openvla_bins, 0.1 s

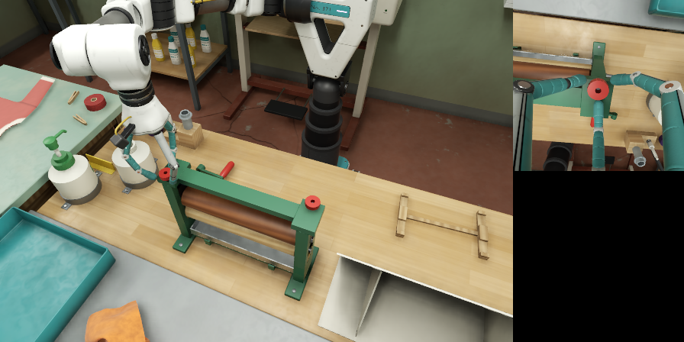R -199 5 768, 4 67 75, -67 -53 52, 38, tips 0 -26 200, 22 13 199, -22 13 199. Base. Camera 830, -5 -66 -75

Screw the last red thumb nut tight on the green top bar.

128 128 128 126 98 95 56 128 128 128 128 128 128 128 128 128 128 128 128
